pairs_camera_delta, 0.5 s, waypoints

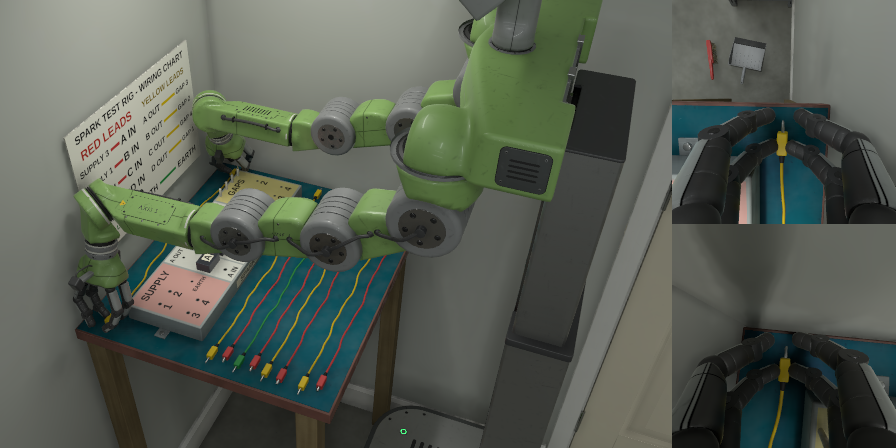R -257 -151 1837, 10 40 91, 97 17 -18, 17, tips 18 -17 147, 18 16 147, -18 12 145, -18 -12 145. L -460 189 1431, -10 89 43, -93 -24 27, 18, tips 18 17 147, 18 -17 146, -18 -13 146, -18 10 144. Base. Camera 1092, 2 -77 -64

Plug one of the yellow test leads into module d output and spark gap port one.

R: position x=+22 y=-70 z=-79 rotation rx=-0.4 ry=+2.0 rz=+2.0 grip=+1 thumb thumb_x=+0 thumb_y=+0 thumb_z=+0 index index_x=+0 index_y=+0 index_z=+0 middle middle_x=+0 middle_y=-10 middle_z=-4 ring ring_x=+0 ring_y=+10 ring_z=-4 | L: position x=+27 y=-78 z=-69 rotation rx=+0.2 ry=-2.4 rz=-1.6 grip=-1 thumb thumb_x=+0 thumb_y=+0 thumb_z=+0 index index_x=+0 index_y=+0 index_z=+0 middle middle_x=+0 middle_y=+15 middle_z=-6 ring ring_x=+0 ring_y=-14 ring_z=-6 | base forward=+0 left=+0 turn_left=+0.0
